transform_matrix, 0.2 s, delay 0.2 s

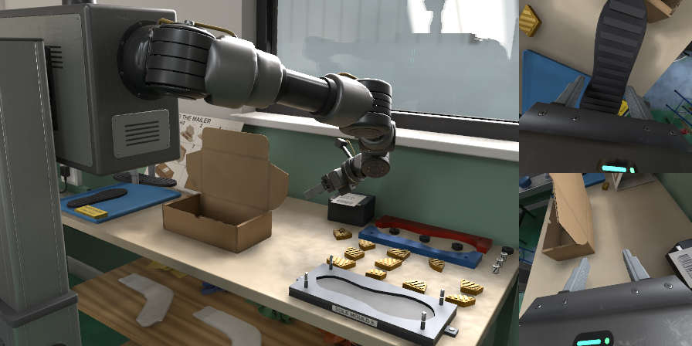R 636 -143 945, -6 82 -57, 100 7 -1, 60. L 440 378 929, 0 0 -100, -96 -28 0, 73. Base. Camera -444 -859 1346, 73 63 -26, 65 -76 1
right matrix: -0.028 0.998 -0.065 0.636 0.573 0.069 0.817 -0.143 0.819 -0.014 -0.573 0.945; gripper: 0.060
left matrix: 0.281 -0.960 0.004 0.440 -0.960 -0.281 0.000 0.378 0.001 -0.004 -1.000 0.929; gripper: 0.073
base: 0.000 0.000 0.000

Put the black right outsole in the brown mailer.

right matrix: -0.028 0.998 -0.064 0.636 0.573 0.069 0.817 -0.143 0.819 -0.014 -0.573 0.945
left matrix: 0.065 -0.998 0.004 0.442 -0.998 -0.065 -0.001 0.300 0.001 -0.004 -1.000 0.929; gripper: 0.048
